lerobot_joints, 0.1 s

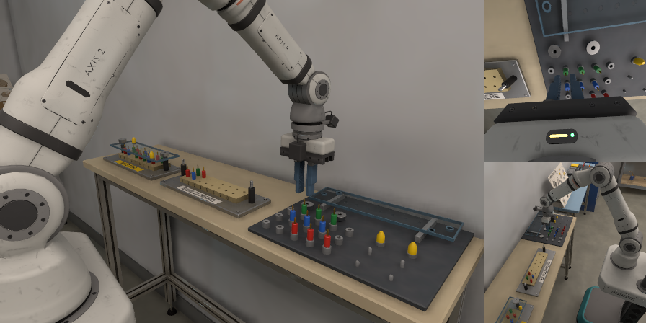R joints 2 30 101 0 49 -11, 596 -23 85, 0 0 -100, 15 -99 0, 18. Torso joints 506. Base. Camera 48 -515 373, 58 76 -29, 80 -61 -1
{"j1.pos": 2.5, "j2.pos": 30.0, "j3.pos": 101.2, "j4.pos": 0.0, "j5.pos": 48.7, "j6.pos": -11.1, "grip.pos": 16, "t1.pos": 506.3, "forward.pos": 0.0, "left.pos": 0.0, "turn_left.pos": 0.0}

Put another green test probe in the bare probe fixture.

{"j1.pos": 2.5, "j2.pos": 30.4, "j3.pos": 101.4, "j4.pos": -0.3, "j5.pos": 48.1, "j6.pos": -10.9, "grip.pos": 16, "t1.pos": 506.4, "forward.pos": 0.1, "left.pos": 0.0, "turn_left.pos": 0.0}
